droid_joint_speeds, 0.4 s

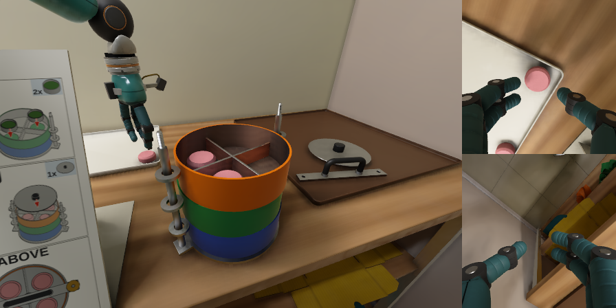R joints 82 77 -75 101 95 -81 -43, 461 -325 144, -1 -1 -100, 9 100 -1, 30, tips 0 -24 145, 12 23 146, -12 23 147. L joints 93 77 -106 90 -77 60 -87, 476 401 66, 1 0 -100, -39 -92 -1, 45, tips 0 31 146, 12 -30 147, -12 -31 147. Torso joints 481. Base. Head 24 30. Camera 191 37 260, 79 36 -50, 41 -91 0

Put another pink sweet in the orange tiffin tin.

[0.00, -0.01, 0.00, -0.01, 0.00, 0.00, 0.00, 0.76, 0.000, 0.000, 0.000, 0.000, 0.000, 0.000, 0.000, 0.000, 0.000, -0.02, -0.07, -0.10, -0.07, 0.04, -0.11, 0.11, 0.65, 0.000, 0.000, 0.000, 0.000, 0.000, 0.000, 0.000, 0.000, 0.000, 0.001, 0.000, 0.000, 0.000, 0.00, 0.00]
